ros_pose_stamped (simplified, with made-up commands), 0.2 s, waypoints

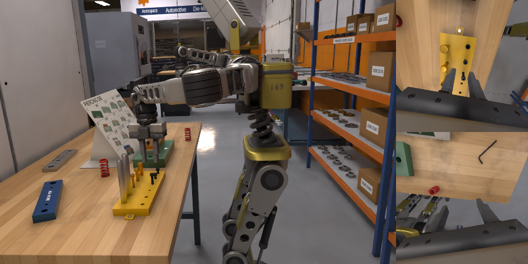R 336 -384 1083, 0 0 -100, 34 -94 0, 66. L 367 281 958, 0 0 -100, -100 9 0, 29. Base. Camera 128 1194 1283, 8 -96 -25, -100 -8 -4
right_pose: {position: {x: 0.3355, y: -0.3844, z: 1.0832}, orientation: {x: 0.985, y: 0.175, z: 0.001, w: 0.002}}
right_gripper: {position: 0.0659}
left_pose: {position: {x: 0.3666, y: 0.2806, z: 0.9581}, orientation: {x: -0.674, y: 0.739, z: 0.000, w: 0.001}}
left_gripper: {position: 0.0291}
base: {forward: 0.0000, left: 0.0000, turn_left: 0.000}

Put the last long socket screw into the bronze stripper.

right_pose: {position: {x: 0.3358, y: -0.3846, z: 1.0832}, orientation: {x: 0.985, y: 0.175, z: 0.001, w: 0.002}}
left_pose: {position: {x: 0.3593, y: 0.3070, z: 0.9557}, orientation: {x: -0.704, y: 0.711, z: 0.000, w: 0.001}}
